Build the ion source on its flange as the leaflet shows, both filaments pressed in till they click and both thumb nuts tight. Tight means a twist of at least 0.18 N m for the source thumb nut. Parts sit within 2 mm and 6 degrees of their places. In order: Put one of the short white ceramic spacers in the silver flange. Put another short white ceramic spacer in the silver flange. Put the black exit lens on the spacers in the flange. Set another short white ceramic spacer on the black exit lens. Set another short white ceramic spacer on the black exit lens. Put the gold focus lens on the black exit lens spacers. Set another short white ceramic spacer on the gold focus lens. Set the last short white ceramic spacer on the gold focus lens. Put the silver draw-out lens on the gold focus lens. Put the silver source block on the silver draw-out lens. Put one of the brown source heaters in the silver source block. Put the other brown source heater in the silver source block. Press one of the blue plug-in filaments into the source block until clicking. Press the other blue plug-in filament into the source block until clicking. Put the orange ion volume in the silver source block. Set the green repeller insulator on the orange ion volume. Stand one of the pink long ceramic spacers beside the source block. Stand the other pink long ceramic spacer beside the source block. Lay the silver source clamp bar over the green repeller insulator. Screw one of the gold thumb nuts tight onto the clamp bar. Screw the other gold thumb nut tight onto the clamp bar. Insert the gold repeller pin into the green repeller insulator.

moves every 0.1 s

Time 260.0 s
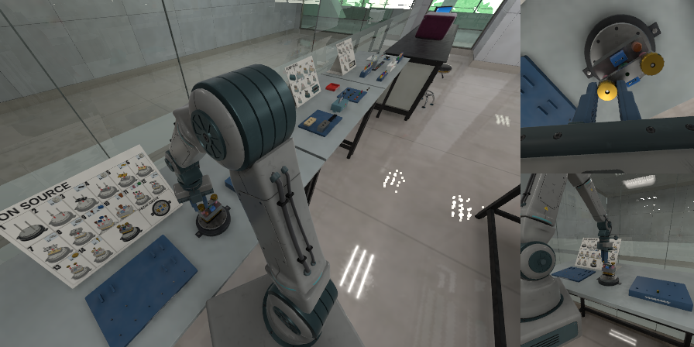C545 R449641347500600500595500531023e496526299

R500499499500557501500
R500499499500557501500
R500499499500557501500
R500499499500558501500
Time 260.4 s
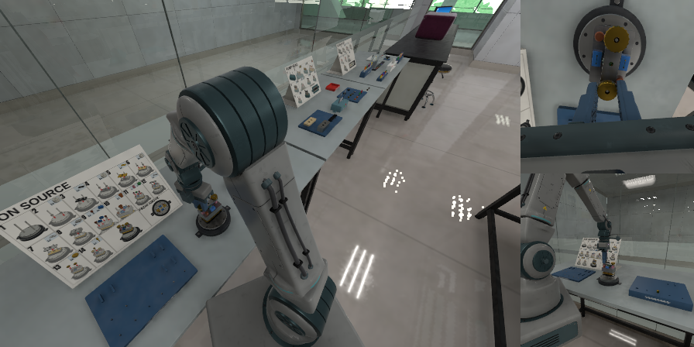C545 R449641347501600500587499450023e494526297

R500499500501558501500
R500499500501557501500
R500499500501557501500e492501490
R500499500501556501500
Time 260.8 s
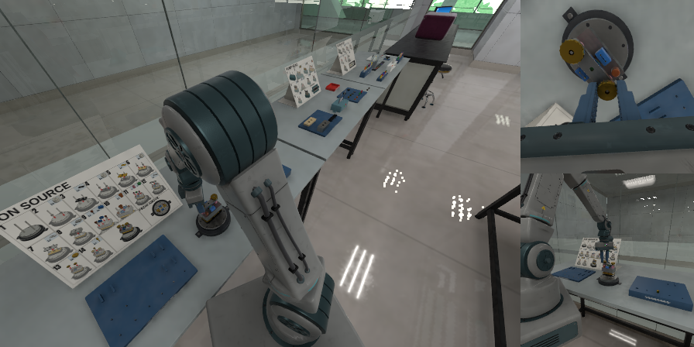C545 R449641347501600500521500402023e491527294

R500499500501539501500
hold
R500499500500503501500
hold
